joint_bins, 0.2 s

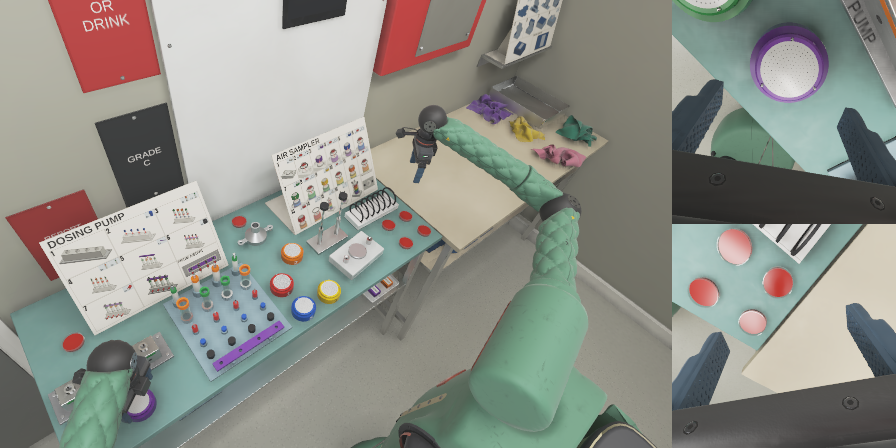R joints 72 71 -55 103 -92 108 -20, 710 -542 231, 0 -1 -100, 76 -65 1, 94. L joints 79 82 -82 119 87 -88 76, 611 509 88, 0 0 -100, 64 -77 0, 92. Torso joints 631. Base. Camera 130 460 1152, 44 -49 -75, -64 -76 12

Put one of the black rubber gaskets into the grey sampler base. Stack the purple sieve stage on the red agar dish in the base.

130 128 123 125 129 125 156 218 128 128 128 128 128 128 128 213 127 128 128 128
